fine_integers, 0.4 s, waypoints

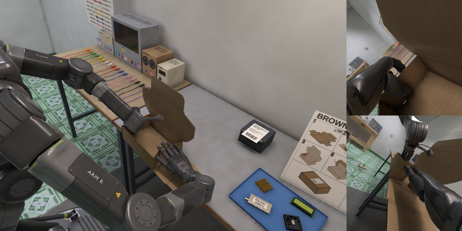R 428 -251 798, 14 52 -84, 18 82 54, 28, tips 56 104 75, 27 142 98, 5 153 102, -17 145 98, -40 123 84. L 467 27 845, 18 31 -93, -44 -82 -36, 42, tips 16 -17 124, 24 -74 125, 7 -74 125, -10 -39 65, -21 -39 60. Base. Camera -13 -678 1555, 57 55 -61, 72 -69 6
42789,-25109,79768,3253,29133,8556,2848,5562,10386,7455,2686,14187,9833,455,15281,10246,-1707,14522,9763,-4026,12329,8449,46659,2725,84496,-27022,6854,-1460,4245,1650,-1685,12432,2382,-7439,12534,663,-7421,12503,-1000,-3876,6499,-2110,-3864,5990,0,0,0

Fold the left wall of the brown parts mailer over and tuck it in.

42380,-24992,78594,3344,29584,7919,2672,5567,10394,7520,2680,13987,10130,429,15271,10254,-1819,14248,9984,-3735,11417,9345,46695,2341,83508,-28727,7860,-583,2304,392,-2722,12186,2377,-7413,12530,660,-7428,12499,-870,-3527,6059,-2078,-3862,6004,-3,-21,-10
